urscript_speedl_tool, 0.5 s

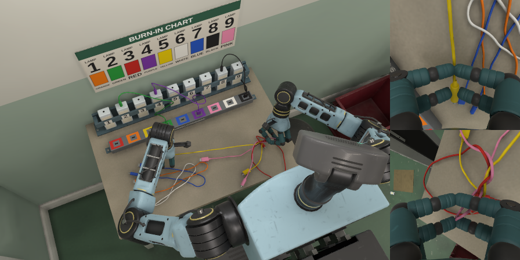R 285 1263 512, -8 86 -51, -67 32 66, 0, tips 19 -4 109, 19 6 110, -19 7 110, -19 -5 109. L -119 1279 467, 0 100 0, 5 0 -100, 0, tips 19 5 108, 19 -7 109, -19 -11 108, -19 11 108. Base. Camera 2125, -1 91 41, 100 1 0

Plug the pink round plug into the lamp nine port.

speedl(in_tool([-0.003, -0.002, -0.005, 0.00, 0.00, 0.00]), a=5) # right
rq_move(255) # right
set_thumb([0.000, 0.000, 0.000]) # right
set_index([0.000, 0.000, 0.000]) # right
set_middle([0.000, 0.000, 0.000]) # right
set_ring([0.000, 0.000, 0.000]) # right
speedl(in_tool([0.000, 0.000, 0.000, 0.00, 0.00, 0.00]), a=5) # left
rq_move(255) # left
set_thumb([0.000, 0.000, 0.000]) # left
set_index([0.000, 0.000, 0.000]) # left
set_middle([0.000, 0.000, 0.000]) # left
set_ring([0.000, 0.000, 0.000]) # left
set_base([0.000, 0.000, 0.000])
